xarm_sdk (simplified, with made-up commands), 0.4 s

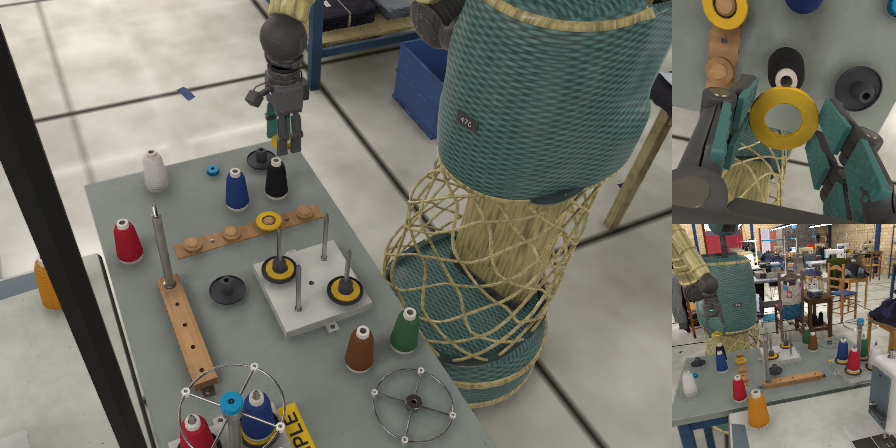R 531 -211 151, 1 1 -100, -27 -96 -1, 52. Base. Camera 1147 662 980, -47 -52 -71, -78 62 6
arm.set_servo_cartesian([531.3, -211.1, 151.5, -179.6, -0.2, -15.6])
arm.set_gripper_position(397)
base.move(0.0, 0.0, 0.0)

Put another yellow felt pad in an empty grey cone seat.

arm.set_servo_cartesian([520.0, -301.7, 109.6, -180.2, -0.3, -18.2])
arm.set_gripper_position(395)
base.move(-0.1, 0.0, 0.0)
